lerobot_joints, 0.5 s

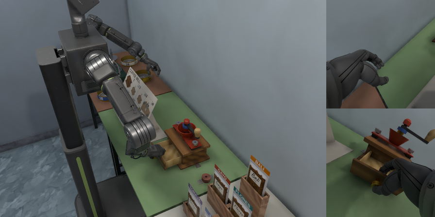R joints 21 67 -105 111 124 53 -37, 258 -253 51, 19 25 -95, 98 -5 18, 34, tips 12 15 104, 19 62 105, 5 62 105, -8 36 47, -18 35 43. L joints 79 71 -111 112 53 -24 52, 467 248 223, -7 -25 -97, -97 25 0, 30, tips 12 -18 104, 19 -60 105, 6 -61 105, -8 -34 56, -18 -32 50. Torso joints 858. Base. Camera -97 -1221 1058, 32 76 -57, 91 -42 -5
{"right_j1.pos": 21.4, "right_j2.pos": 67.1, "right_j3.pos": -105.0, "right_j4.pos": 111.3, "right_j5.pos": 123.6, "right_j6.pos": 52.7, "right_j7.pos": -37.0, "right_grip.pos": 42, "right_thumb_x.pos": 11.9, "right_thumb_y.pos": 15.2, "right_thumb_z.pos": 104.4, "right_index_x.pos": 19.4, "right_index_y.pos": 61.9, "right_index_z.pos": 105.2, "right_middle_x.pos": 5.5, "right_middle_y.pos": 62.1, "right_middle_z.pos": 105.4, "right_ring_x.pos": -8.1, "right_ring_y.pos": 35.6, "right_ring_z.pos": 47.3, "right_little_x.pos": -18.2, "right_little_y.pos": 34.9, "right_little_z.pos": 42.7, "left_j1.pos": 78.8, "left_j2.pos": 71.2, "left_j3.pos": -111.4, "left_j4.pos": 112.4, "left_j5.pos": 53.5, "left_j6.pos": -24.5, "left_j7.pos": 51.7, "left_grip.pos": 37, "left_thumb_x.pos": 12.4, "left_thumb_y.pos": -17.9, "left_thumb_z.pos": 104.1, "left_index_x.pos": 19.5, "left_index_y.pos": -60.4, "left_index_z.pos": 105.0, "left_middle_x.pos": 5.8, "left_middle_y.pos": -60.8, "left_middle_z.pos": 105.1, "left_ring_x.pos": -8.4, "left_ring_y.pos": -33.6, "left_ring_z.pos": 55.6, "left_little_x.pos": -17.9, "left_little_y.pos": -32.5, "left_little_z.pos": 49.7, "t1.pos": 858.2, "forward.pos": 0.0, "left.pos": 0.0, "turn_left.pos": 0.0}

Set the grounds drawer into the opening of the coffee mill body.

{"right_j1.pos": 24.4, "right_j2.pos": 66.4, "right_j3.pos": -103.0, "right_j4.pos": 109.8, "right_j5.pos": 127.5, "right_j6.pos": 48.9, "right_j7.pos": -38.8, "right_grip.pos": 24, "right_thumb_x.pos": 13.0, "right_thumb_y.pos": 37.4, "right_thumb_z.pos": 99.2, "right_index_x.pos": 18.4, "right_index_y.pos": 51.0, "right_index_z.pos": 102.7, "right_middle_x.pos": 5.2, "right_middle_y.pos": 51.5, "right_middle_z.pos": 101.7, "right_ring_x.pos": -8.2, "right_ring_y.pos": 35.1, "right_ring_z.pos": 47.3, "right_little_x.pos": -17.7, "right_little_y.pos": 34.2, "right_little_z.pos": 43.2, "left_j1.pos": 78.7, "left_j2.pos": 71.2, "left_j3.pos": -111.4, "left_j4.pos": 112.4, "left_j5.pos": 53.4, "left_j6.pos": -24.5, "left_j7.pos": 51.7, "left_grip.pos": 38, "left_thumb_x.pos": 12.5, "left_thumb_y.pos": -17.7, "left_thumb_z.pos": 104.1, "left_index_x.pos": 19.5, "left_index_y.pos": -60.5, "left_index_z.pos": 105.0, "left_middle_x.pos": 5.8, "left_middle_y.pos": -60.8, "left_middle_z.pos": 105.0, "left_ring_x.pos": -8.8, "left_ring_y.pos": -33.8, "left_ring_z.pos": 55.2, "left_little_x.pos": -17.3, "left_little_y.pos": -32.5, "left_little_z.pos": 49.6, "t1.pos": 858.3, "forward.pos": 0.0, "left.pos": -0.1, "turn_left.pos": 0.0}
